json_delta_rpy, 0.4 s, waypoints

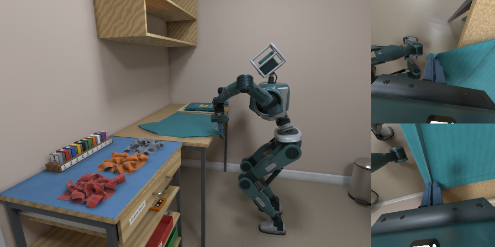R 406 -258 825, -1 -1 -100, 100 -8 -1, 2. L 337 266 827, -11 1 -99, 99 -8 -11, 2. Base. Camera 134 1737 1303, 28 -92 -27, -96 -29 -2

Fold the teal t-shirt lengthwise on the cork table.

{"right": {"position": {"x": -26.6, "y": -0.8, "z": 0.2}, "rotation": {"roll": 0.0, "pitch": 0.2, "yaw": 2.8}, "grip": 0.01}, "left": {"position": {"x": -50.1, "y": -3.9, "z": 0.2}, "rotation": {"roll": 0.2, "pitch": 3.4, "yaw": 2.8}, "grip": 0.00}, "base": {"forward": 0.0, "left": -0.3, "turn_left": 0.0}}
